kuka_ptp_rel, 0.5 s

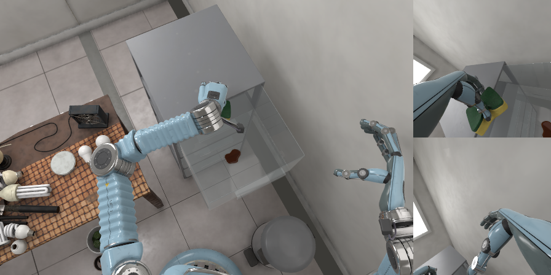R joints 48 53 24 125 65 -85 77, 547 -212 1188, 27 82 -50, 96 -23 14, 108, tips 16 23 126, 25 155 127, 7 155 127, -11 156 122, -28 156 103. L joints 76 52 -41 99 47 -94 57, 654 150 955, -15 0 -99, -98 -14 15, 42, tips 16 -56 128, 25 -116 128, 6 -114 128, -11 -110 123, -28 -112 106. Torso joints 287. Camera 229 39 1899, 31 11 -94, 32 -95 0

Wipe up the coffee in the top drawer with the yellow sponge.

L: PTP_REL {A1 -3.33, A2 0.77, A3 1.94, A4 2.29, A5 8.05, A6 9.29, A7 -16.25}
L: GRIP(27.6)
